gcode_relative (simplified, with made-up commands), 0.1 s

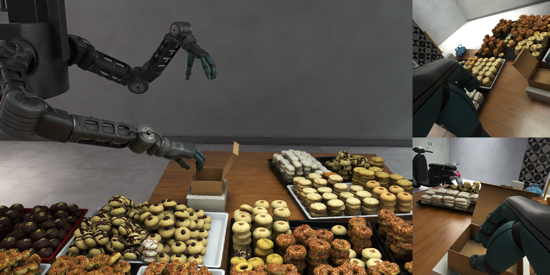R 606 -167 897, 20 52 -83, 95 9 29, 19, tips 15 30 124, 21 65 125, 4 65 125, -12 66 122. L 589 172 1152, 3 -17 -99, -82 55 -12, 96, tips 15 12 123, 21 -106 124, 4 -106 125, -13 -107 122. Base. Camera 808 -1523 1377, -11 96 -27, 99 11 -1

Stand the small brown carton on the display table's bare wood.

T1 G91 G1 X2.1 Y3.0 Z-8.7 A0.0 B0.1 C0.5 S20.3
T1 M100 (thumb) 0.3 -2.6 -0.3
